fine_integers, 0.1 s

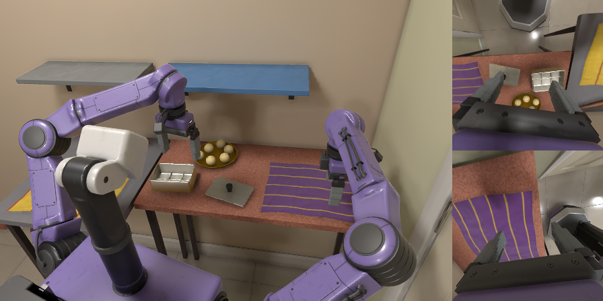R 537 -314 909, 0 0 -100, -97 -24 0, 94. L 412 102 1019, 0 0 -100, 0 100 0, 94. Base. Camera -167 -351 1536, 72 38 -59, 43 -90 -6
53744,-31437,90858,24734,-19311,-27,9400,41222,10212,101916,-24,31412,-2,9400,0,0,0

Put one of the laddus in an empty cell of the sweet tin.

53730,-31438,90869,24730,-19308,-29,9400,41187,10226,101936,-25,31408,0,9400,4831,-43,-189
